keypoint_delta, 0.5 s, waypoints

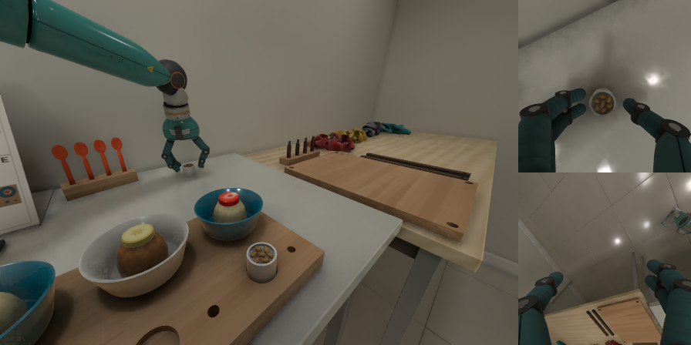R 529 -124 -105, 23 97 13, -96 25 -16, 112, tips 0 -65 145, 12 64 147, -12 63 147. L -211 185 525, -4 97 25, 98 -1 19, 49, tips 0 34 145, 12 -33 146, -12 -33 147. Base. Head 19 22. Camera 223, 0 37 93, 100 0 0

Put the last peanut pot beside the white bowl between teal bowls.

R500500500504499500496501499t500500500i500500500m500500500 L500507499496501499505500501t500496500i500504500m500504500 B500500500 E500500
